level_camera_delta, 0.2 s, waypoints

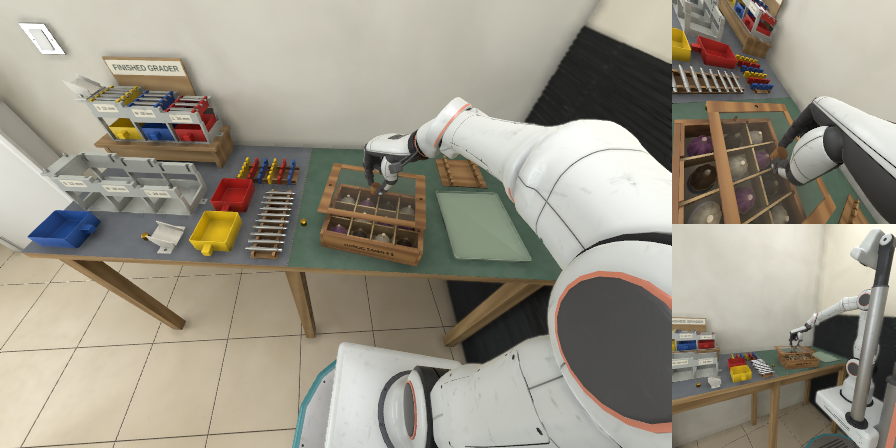R 114 479 542, -5 99 9, -54 -10 84, 10, tips 21 43 176, 22 86 178, 10 63 90, -14 60 80, -31 60 72. Base. Camera 614, 0 77 64, 100 0 0

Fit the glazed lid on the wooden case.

R503499458498503500490t501515496i502487496m500500500r500500500l501500500 B500500500
